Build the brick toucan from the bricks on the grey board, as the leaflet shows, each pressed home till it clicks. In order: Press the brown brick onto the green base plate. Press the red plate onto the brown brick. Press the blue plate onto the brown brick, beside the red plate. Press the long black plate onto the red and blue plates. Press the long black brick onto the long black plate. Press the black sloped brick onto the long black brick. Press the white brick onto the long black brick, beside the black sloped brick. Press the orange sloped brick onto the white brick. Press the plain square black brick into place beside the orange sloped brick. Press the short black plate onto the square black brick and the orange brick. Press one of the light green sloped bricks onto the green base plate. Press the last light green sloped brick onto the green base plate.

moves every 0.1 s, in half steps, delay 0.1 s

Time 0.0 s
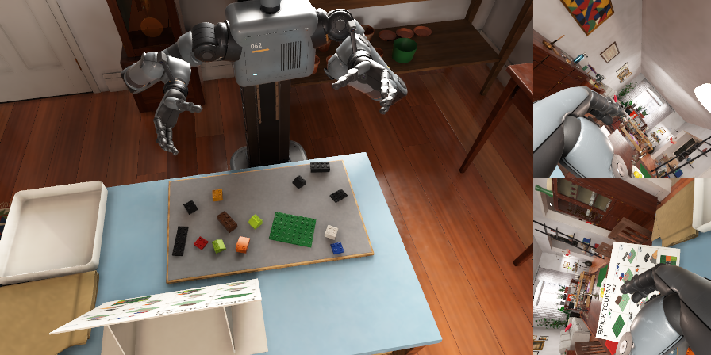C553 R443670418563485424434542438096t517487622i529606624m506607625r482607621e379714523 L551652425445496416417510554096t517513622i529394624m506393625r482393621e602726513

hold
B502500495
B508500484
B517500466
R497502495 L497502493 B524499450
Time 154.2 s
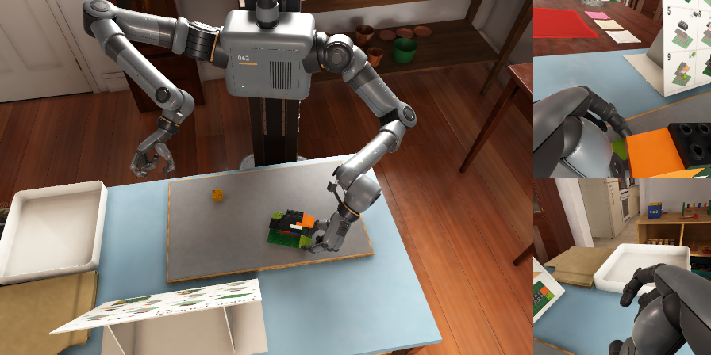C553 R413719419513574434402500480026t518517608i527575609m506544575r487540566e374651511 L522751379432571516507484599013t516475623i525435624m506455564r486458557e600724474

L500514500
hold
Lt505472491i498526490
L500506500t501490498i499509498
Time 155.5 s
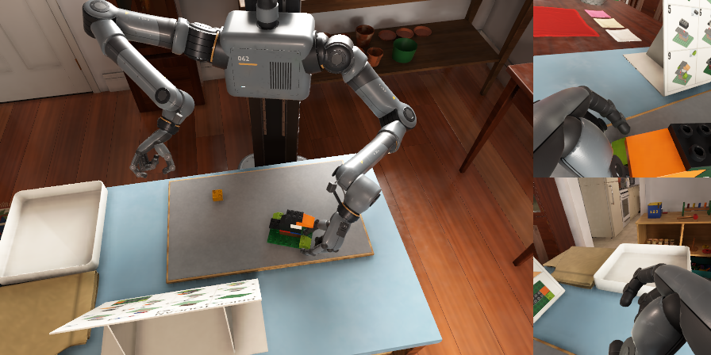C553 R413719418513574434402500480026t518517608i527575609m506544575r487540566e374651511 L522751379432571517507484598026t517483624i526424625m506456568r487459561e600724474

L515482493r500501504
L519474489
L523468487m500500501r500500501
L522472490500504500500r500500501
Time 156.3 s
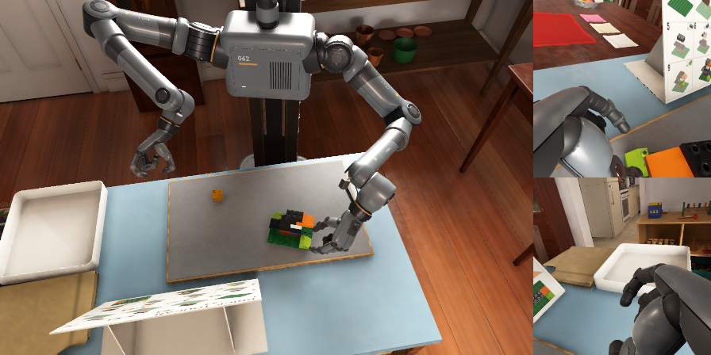C553 R413719418513574434402500480026t518517608i527575609m506544575r487540566e374651511 L528743377434571523516484597027t517483624i526424625m506456574r487460567e602719471

L493498519500536500500
L493500519502536499500
L492500521500536500500
L492502517500530500500
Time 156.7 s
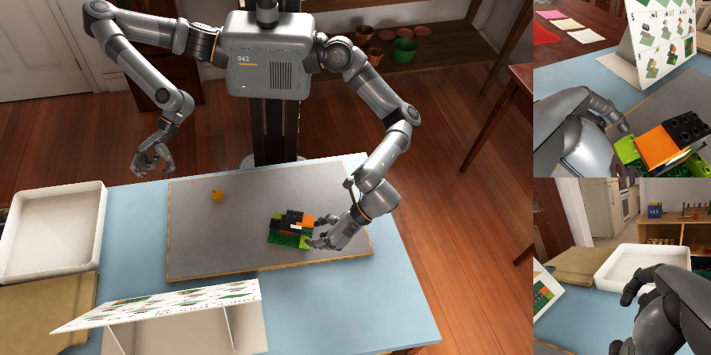C553 R413719418513574434402500480026t518517608i527575609m506544575r487540566e374651511 L527743382442572539540484590027t517483624i526424625m506456574r487460567e600718467

L496508511500522500500
L499514507500512500500
L499518503
L500516500
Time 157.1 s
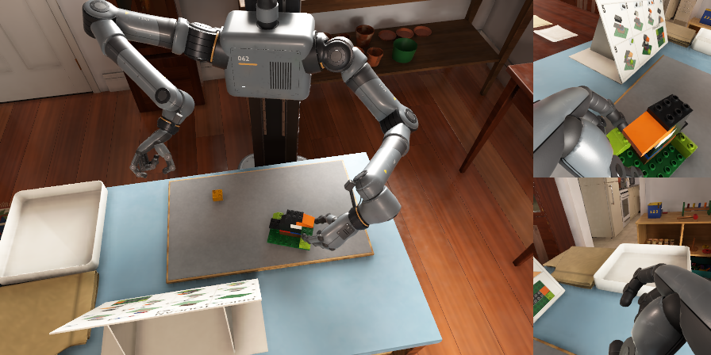C553 R413719418513574434402500480026t518517608i527575609m506544575r487540566e374651511 L526744385449572548555484582027t517483624i526424625m506456574r487460567e597718464

L500514500
L500514500
L500514500
L503516501
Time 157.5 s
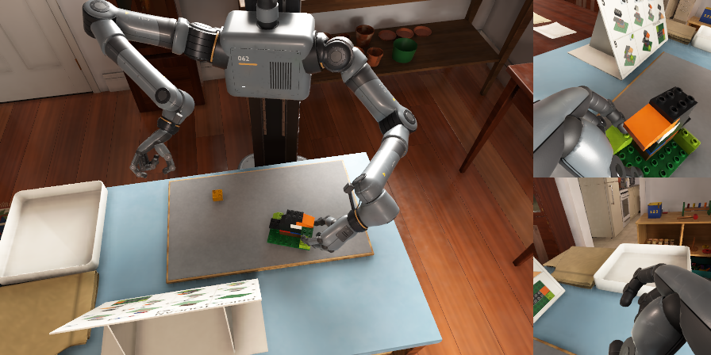C553 R413719418513574434402500480026t518517608i527575609m506544575r487540566e374651511 L525747385449571548555484582026t517483624i526425625m506456574r487460567e597719464

L503520501
L503520501
L503520501
Li500498501
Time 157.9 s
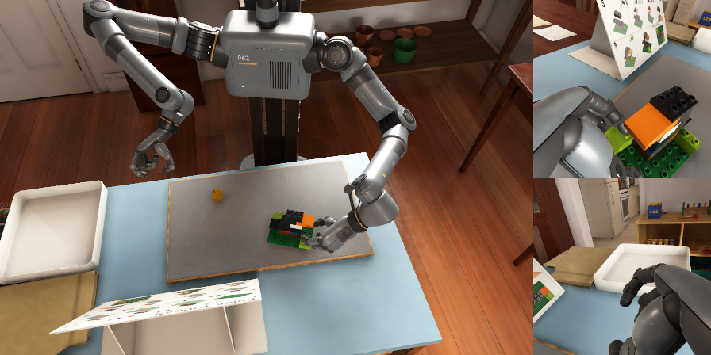C553 R413719419513574434402500480026t518517608i527575609m506544575r487540566e374651511 L525748385448572547555486582026t517483624i526426624m506456574r487460567e597719464

hold
Li500497501
L504510503
L504496503
L501484502i500497501
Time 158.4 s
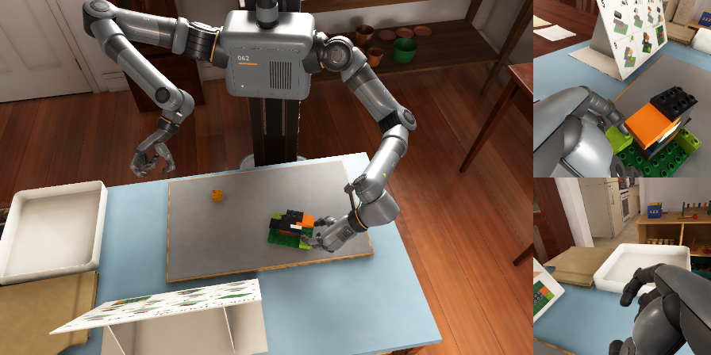C553 R413719418513574434402500480026t518517608i527575609m506544575r487540566e374651511 L526747385449571547555486582026t517483624i526425625m506456574r487460567e597720464

L500472500
L500472500i500501500
hold
hold
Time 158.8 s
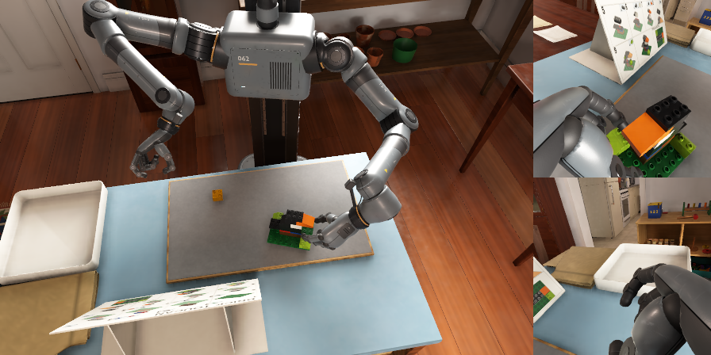C553 R413719418513574434402500480026t518517608i527575609m506544575r487540566e374651511 L526743385449572548555484582027t517483624i526423626m506456574r487460567e598718464

L500500500
hold
L502498499
L507496497
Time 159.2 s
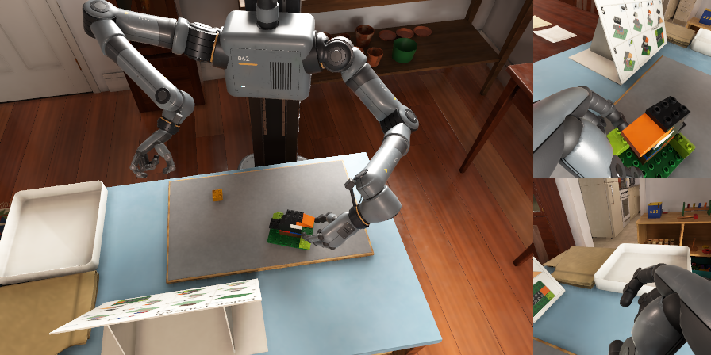C553 R413719418513574434402500480026t518517608i527575609m506544575r487540566e374651511 L526743385449572548555484582027t517483624i526424625m506456574r487460567e598718464

L518488492
L530476488
L542460485
L551446485
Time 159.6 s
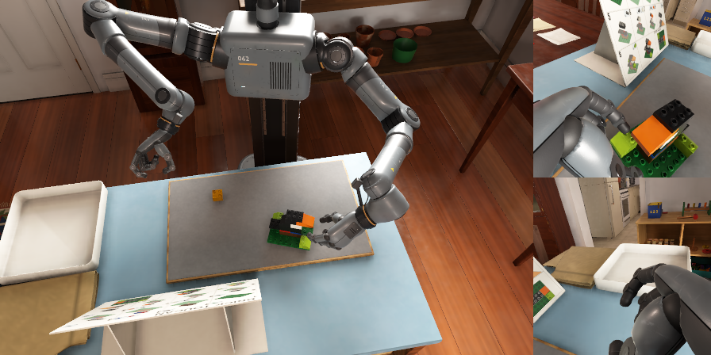C553 R413719418513574434402500480026t518517608i527575609m506544575r487540566e374651511 L531739383449572548555484582027t517483624i526424625m506456574r487460567e598716463

L555434485
L558424486e514458487
L559422486e513454485
L558424488
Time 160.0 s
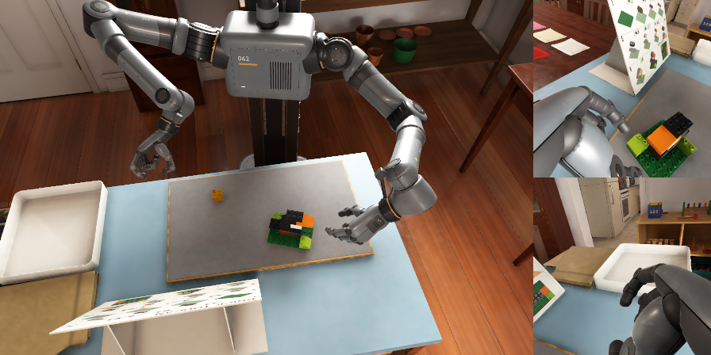C553 R413719418513574434402500480026t518517608i527575609m506544575r487540566e374651511 L543724380449572548555484582027t517483624i526424625m506456574r487460567e601709461

L554428488
L546436490
L536450492
L524468495
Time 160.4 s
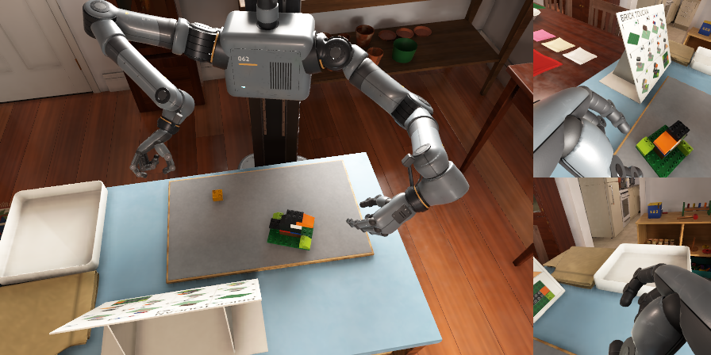C553 R413719418513574434402500480026t518517608i527575609m506544575r487540566e374651511 L554710377449572548555484582027t517483624i526424625m506456574r487460567e602701458

L514484496
hold
L500500500
hold
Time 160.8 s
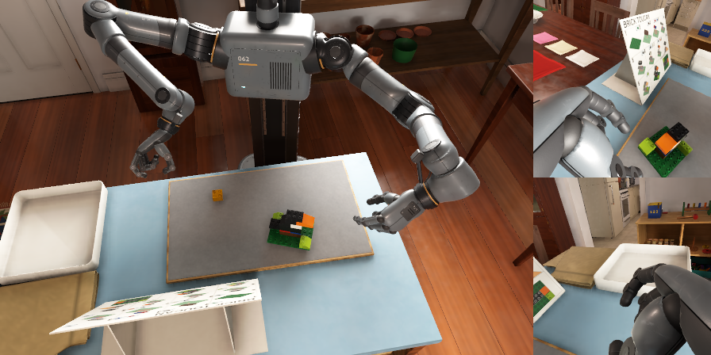C553 R413719418513574434402500480026t518517608i527575609m506544575r487540566e374651511 L556707376449571548555484582027t517483624i526424625m506456574r487460567e602698457

hold
hold
hold
hold
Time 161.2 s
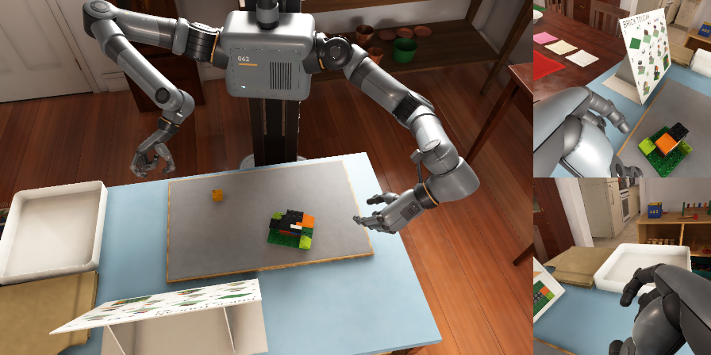C553 R413719418513574434402500480026t518517608i527575609m506544575r487540566e374651511 L556707376449572548555484582027t517483624i526424625m506456574r487460567e602698457

hold
hold
hold
hold
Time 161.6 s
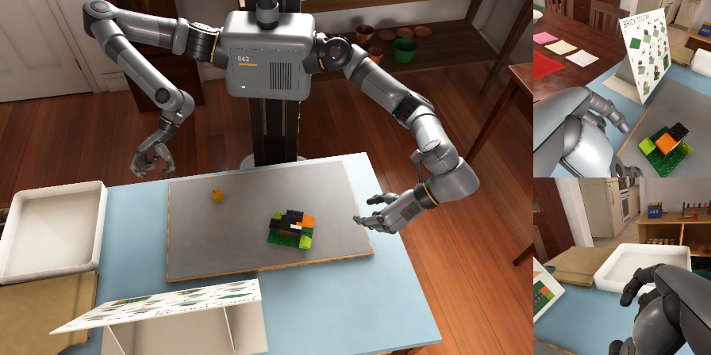C553 R413719418513574434402500480026t518517608i527575609m506544575r487540566e374651511 L556707376449572548555484582027t517483624i526424625m506456574r487460567e602698457

done
